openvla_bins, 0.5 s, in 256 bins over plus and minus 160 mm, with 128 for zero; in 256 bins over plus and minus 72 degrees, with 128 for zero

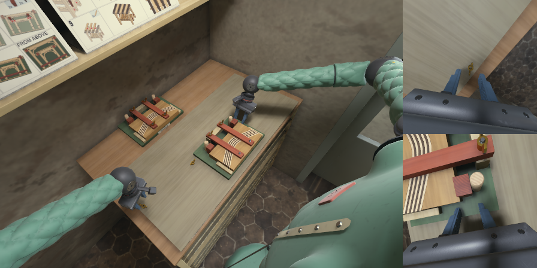R 205 -76 1133, -19 79 58, -76 -49 42, 40. L -251 277 857, 5 60 80, -33 77 -55, 40. Base. Camera 914, -5 -60 -80

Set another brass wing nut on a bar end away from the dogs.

128 128 128 128 128 128 92 126 135 134 128 128 128 94 128 128 128
